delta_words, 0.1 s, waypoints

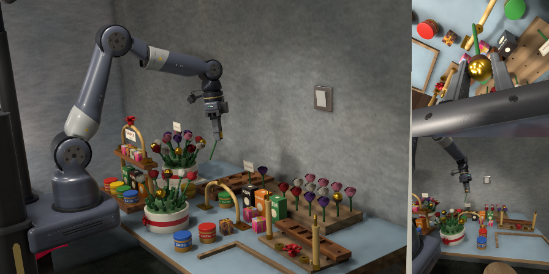R 10 454 1751, 6 99 -13, 19 12 97, 30. Base. Camera 1557, -2 25 97, 100 7 0

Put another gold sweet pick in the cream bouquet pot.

R left 26 near 15 tipnear 1 cw 4 tipleft 2 close 4 B500500500
